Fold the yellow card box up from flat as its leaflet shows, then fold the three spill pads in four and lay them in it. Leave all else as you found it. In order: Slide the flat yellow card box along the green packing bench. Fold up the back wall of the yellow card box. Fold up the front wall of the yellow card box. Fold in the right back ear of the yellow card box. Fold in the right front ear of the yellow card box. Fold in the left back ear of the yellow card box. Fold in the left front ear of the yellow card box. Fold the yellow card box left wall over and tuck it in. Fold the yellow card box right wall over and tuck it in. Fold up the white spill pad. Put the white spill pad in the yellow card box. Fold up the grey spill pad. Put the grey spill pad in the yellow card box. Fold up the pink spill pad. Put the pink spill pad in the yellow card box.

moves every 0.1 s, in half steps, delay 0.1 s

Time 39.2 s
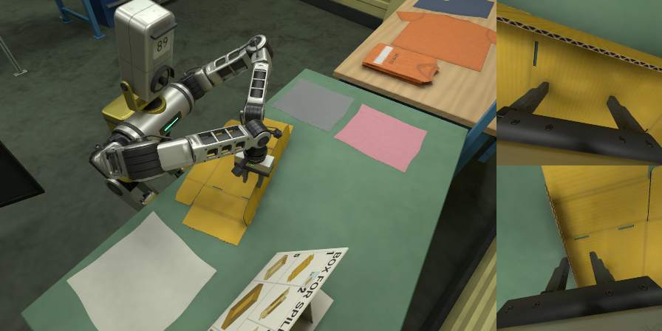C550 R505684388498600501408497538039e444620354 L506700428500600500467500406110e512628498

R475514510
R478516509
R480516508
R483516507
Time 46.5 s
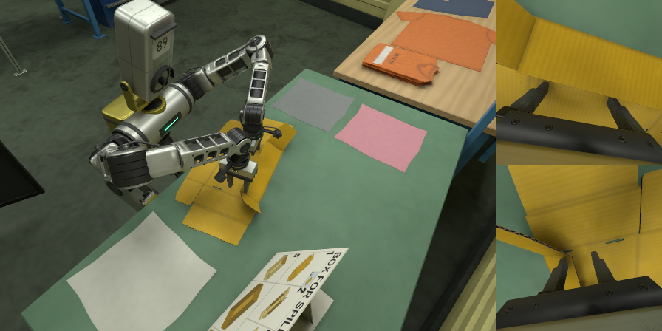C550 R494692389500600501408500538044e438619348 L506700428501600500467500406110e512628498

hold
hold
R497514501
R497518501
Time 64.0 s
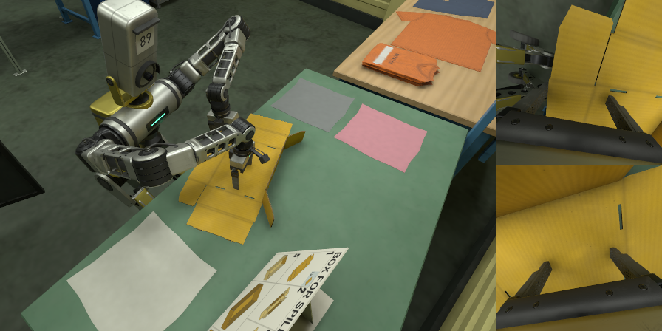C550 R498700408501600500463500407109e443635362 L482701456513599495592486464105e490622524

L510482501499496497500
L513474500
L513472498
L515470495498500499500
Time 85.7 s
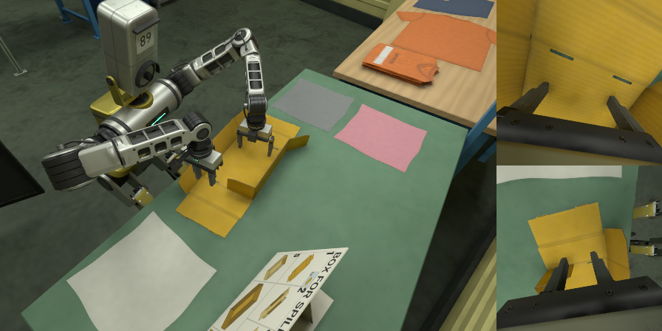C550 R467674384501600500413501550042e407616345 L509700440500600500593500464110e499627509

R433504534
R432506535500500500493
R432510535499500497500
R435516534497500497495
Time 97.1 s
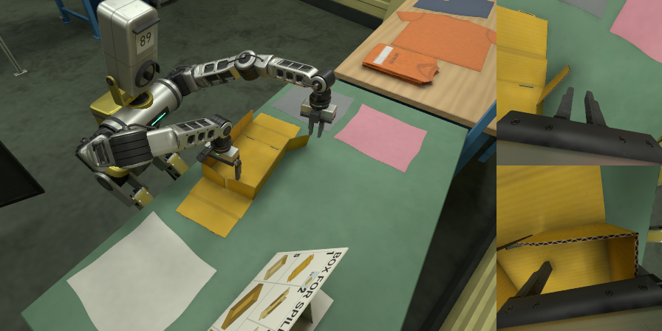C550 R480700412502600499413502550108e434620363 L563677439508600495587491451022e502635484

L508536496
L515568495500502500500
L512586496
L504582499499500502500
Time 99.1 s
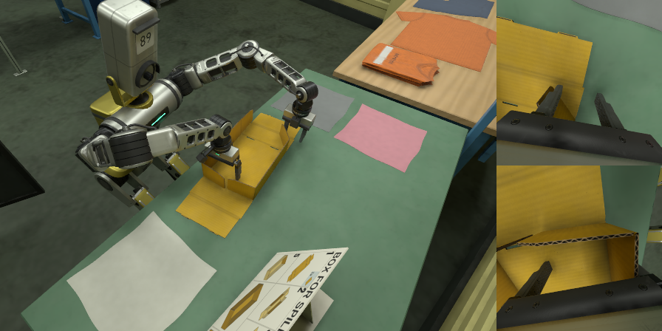C550 R480700412502600499413502550108e434620363 L546696455492600504586508450062e503637508

L476500477497500497500e493484502
L481500476497500497500e496488501
L488502485
hold
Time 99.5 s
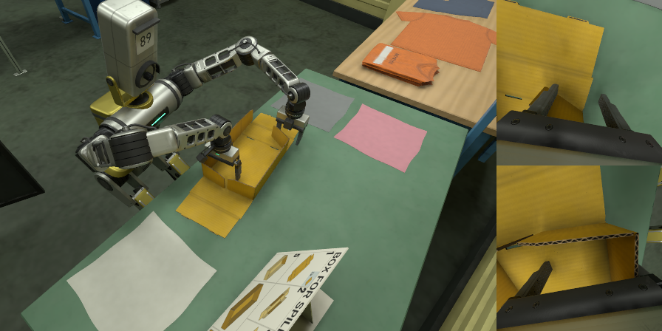C550 R480700412502600499413502550108e434620363 L541695452495600502587505450076e502634509

hold
hold
hold
L497502484501500498512
L488500468499500497517
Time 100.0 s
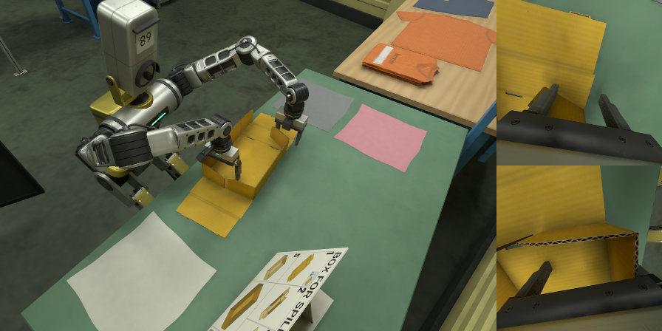C550 R480700412502600499413502550108e434620363 L540695451496600502587505450076e502634509

L478500465497500497500
L475500470497500497500
L475500468498500495500
L477500464499500497489
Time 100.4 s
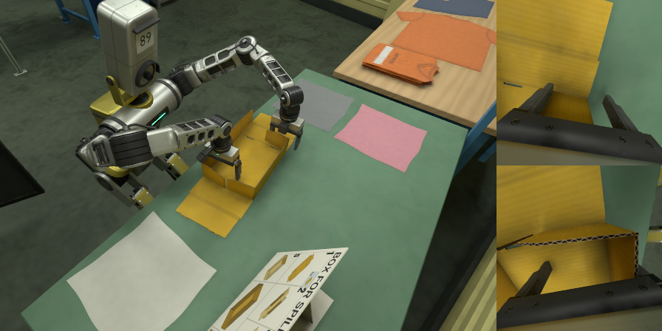C550 R480700412502600499413502550108e434620363 L536695445498600500587502450093e502633507

L481500457
L489500452500500500480
L499500461
L507502479498500499482
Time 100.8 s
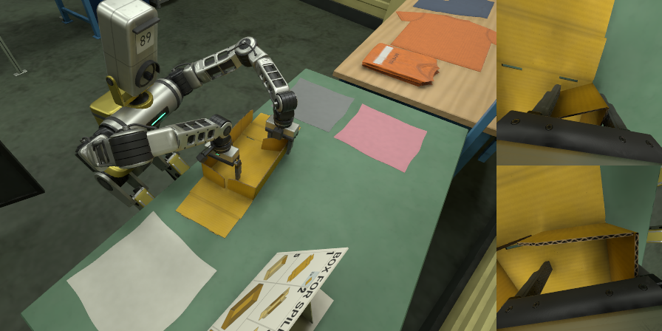C550 R480700412502600499413502550108e434620363 L531694436500600500587500450063e502632501

L512504491
L513504494500500500490
L513502494500500500482
L513502494500500500478
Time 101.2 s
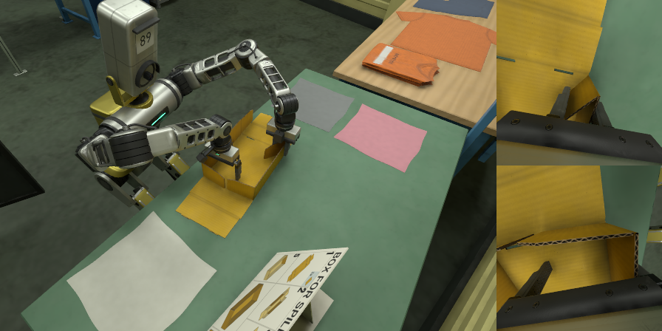C550 R480700412502600499413502550108e434620363 L533694433500600500587500450035e502632498

L512502496
L510504495
hold
hold
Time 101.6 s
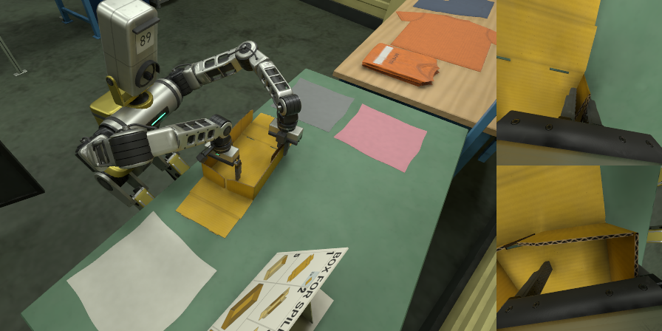C550 R480700412502600499413502550108e434620363 L535694432500600500587499450013e503633496

hold
L497502501500500500523
L494500504500500500540
L492498506500500500535
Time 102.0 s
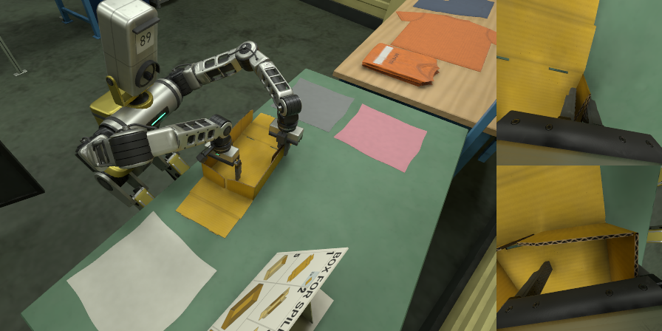C550 R480700412502600499413502550108e434620363 L534694432500600500587499450027e503633496

L494498506499500502531
L500494517
L510488531e493490525
L521480543
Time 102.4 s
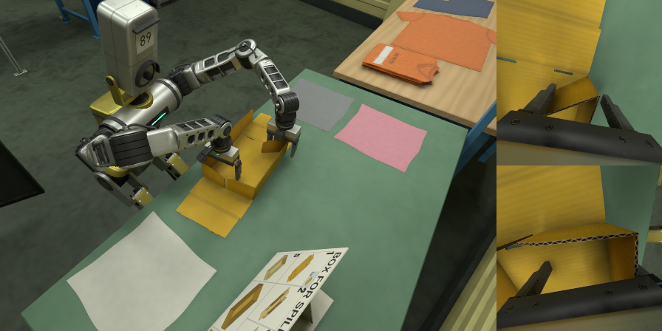C550 R480700412502600499413502550108e434620363 L533693434500600499587500450084e502632499

L527476550502500501496
L533470550
L535462546500500500492
L529452544
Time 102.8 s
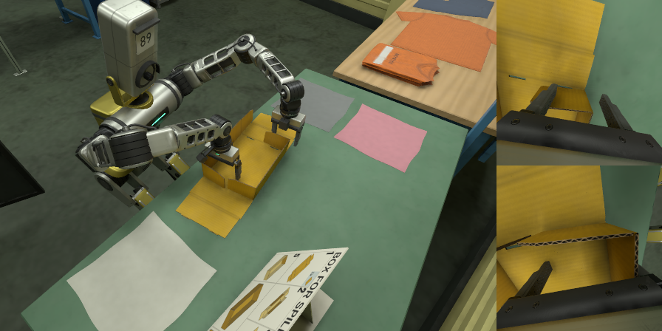C550 R480700412502600499413502550108e434620363 L538688444500600500586500450080e501631506

L516448546500500500488
L490458552
L464474555
L445490555e472490573
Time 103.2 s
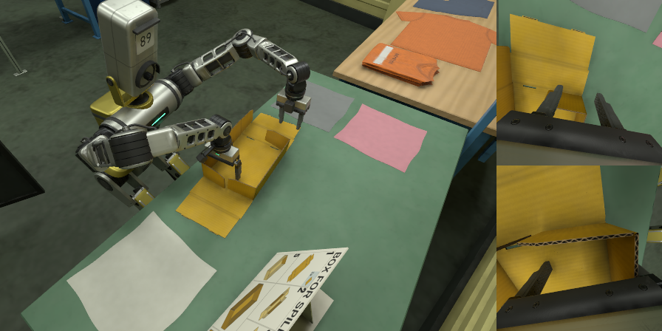C550 R480700412502600499413502550108e434620363 L540677455500600499586499450060e498628513

L436498549501498498494e467496575
L432504548e467506575
L432504548498500499494e468516572
L430504547498500499500e467520569
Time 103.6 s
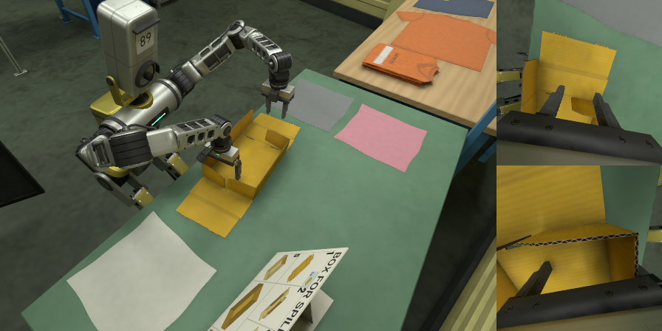C550 R480700412502600500413502550108e434620363 L527675466502600499587498450054e492628530

L429504545500500500491e467524565
L429506545500500500500e466528560
L432506544499500497487
L432514544499500497500
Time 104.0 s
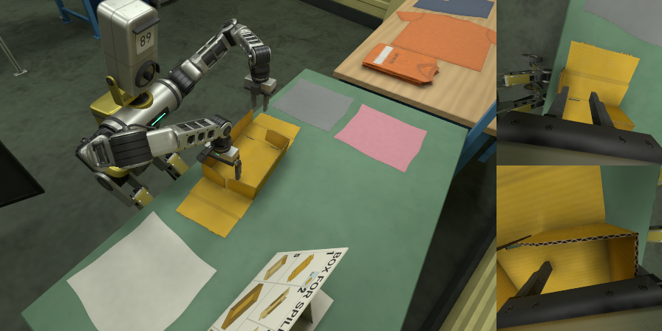C550 R480700412502600500413502550108e434620363 L511676476504600498587495450039e485633544

L436518537499500497500
L462514523
L488506509500500500500
hold
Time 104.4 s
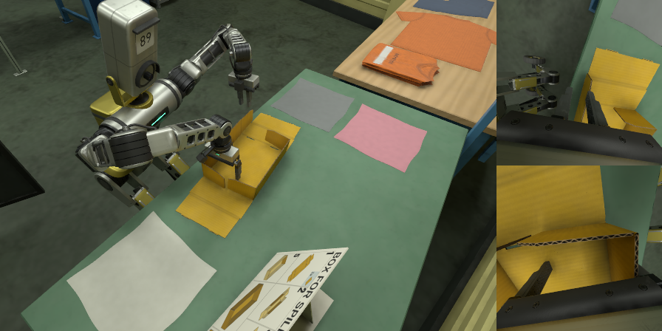C550 R480700412502600499413502550108e434620363 L498678484507600496586492450026e479642554

hold
hold
hold
L494510504500500500496
L487520508498500499500
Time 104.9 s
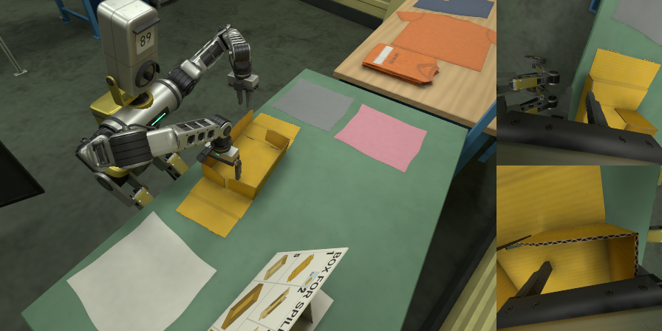C550 R480700412502600499413502550108e434620363 L498678484507600496586492450026e479642554

L490536505499500497500
L498554499499500497500
L503574499
L505578498498500499500
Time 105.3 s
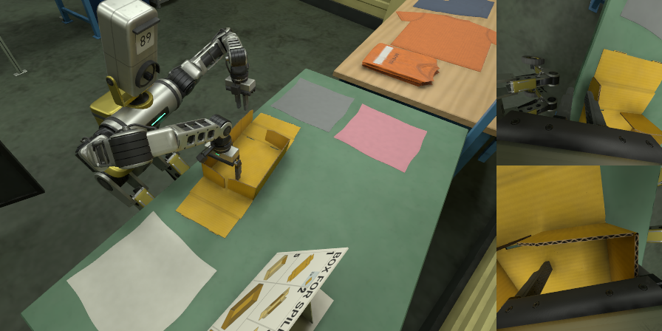C550 R480700412502600499413502550108e434620363 L496686485509600495586490450022e478648556

L516552491
L531520485500500500504
L538504490
L535500497500500500512
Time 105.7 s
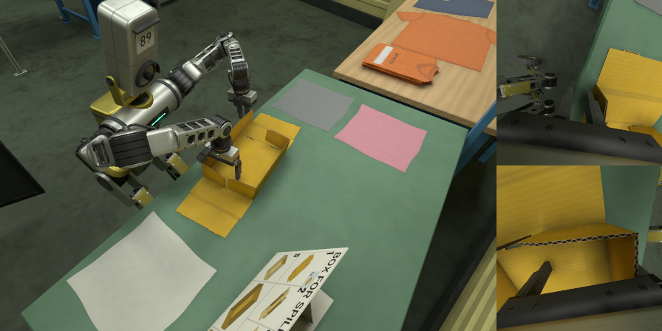C550 R480700412502600499413502550108e434620363 L499696483509599494586490450024e479651556

L528500493
L524500481501500503510
L518502472502500505500
L514502471502500505500
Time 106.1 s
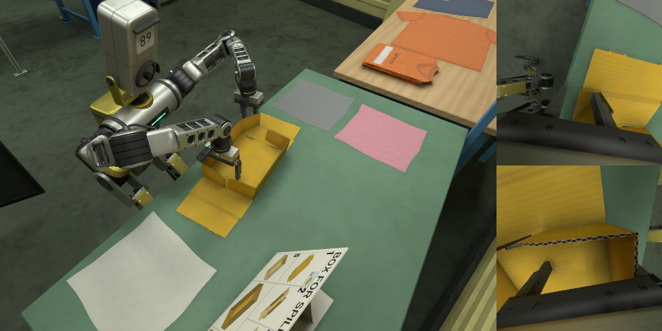C550 R480700412502600499413502550108e434620363 L505696482508600495586490450046e481648553

L509502482
L505502493
hold
hold
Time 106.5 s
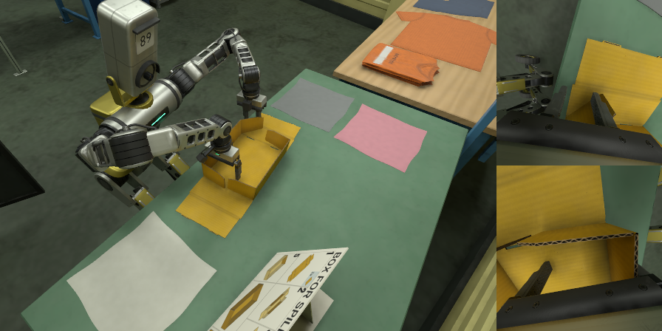C550 R480700412502600499413502550108e434620363 L507696478506600496586493450046e485644549

L503500484501500503512
L502500469503500503524
L500500464503500503500
L495502466502500505510
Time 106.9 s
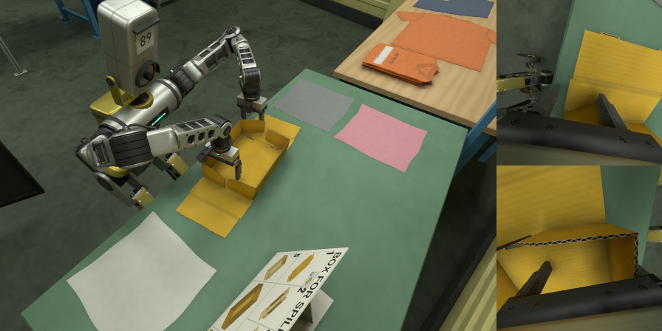C550 R480700412502600499414502550108e434620363 L507696474505600497586494450070e487641546

L491500465502500505500
L487500464502500505504
L490500462
L492500461501502504500
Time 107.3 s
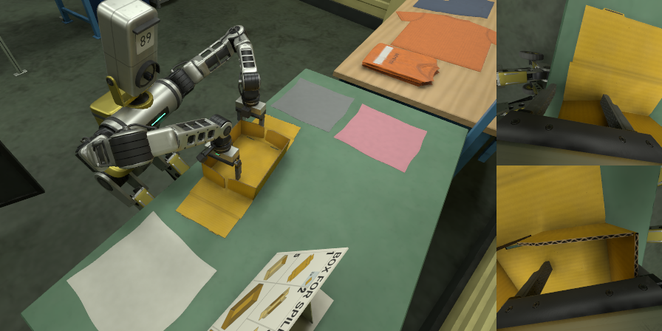C550 R480700412502600499414502550108e434620363 L504696466502600499587498450084e491637539

L492500461
L492500463501500503484
L478500471
R498524499 L466498475500500500486
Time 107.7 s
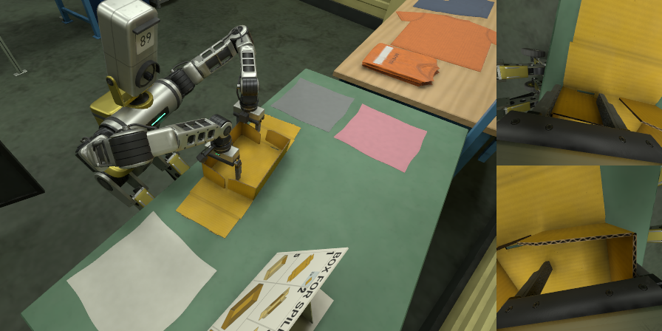C550 R481700412502600499414502550107e434620363 L502695459500600500586500450068e494633531

L470498487
L483498494500500500484
L489502500
L492502504500500500490
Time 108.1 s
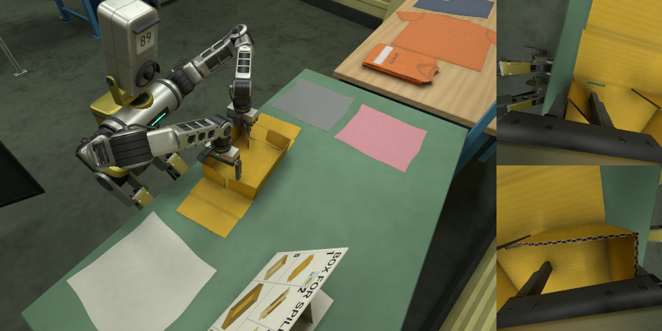C550 R481700412502600499414502550107e434620363 L496695457500600500586500450038e495631528

L494502506499500502487
L494502504499500502490
L494502504500500500487
L495502502
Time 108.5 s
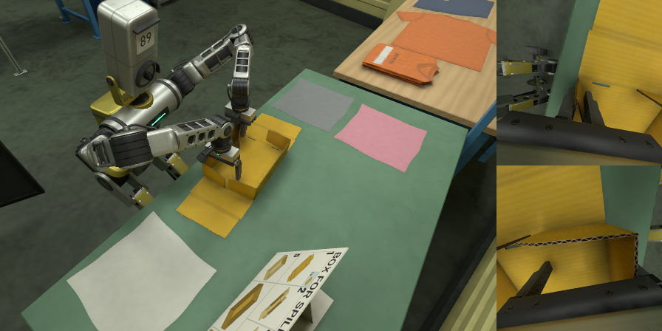C550 R481700412502600500414502551107e434620363 L494695458500600500586500450013e494632529

hold
hold
hold
L499500502499500502496
